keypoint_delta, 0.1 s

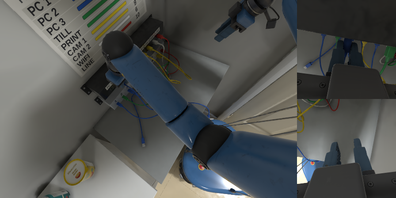R 240 420 474, -47 87 15, 29 -1 96, 28. L -162 444 292, -26 95 18, 57 0 82, 13. Base. Camera 1464, -11 90 43, 99 13 0

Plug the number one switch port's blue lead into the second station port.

R498501502500500499500500499 L493501504490499492505499514
